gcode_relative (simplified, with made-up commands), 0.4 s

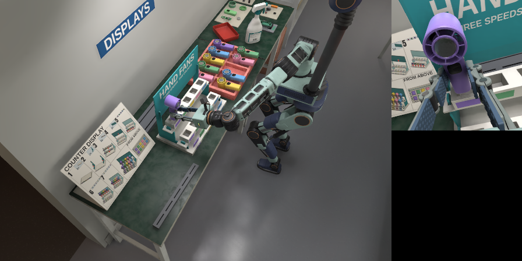R 450 660 220, 94 -3 -33, -3 -100 0, 34. Base. Camera -24 1387 1266, 27 -52 -81, -89 -45 0

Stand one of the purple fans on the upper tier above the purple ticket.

G91 G1 X5.8 Y-1.4 Z-10.1 A0.3 B0.7 C-0.4 S23.9
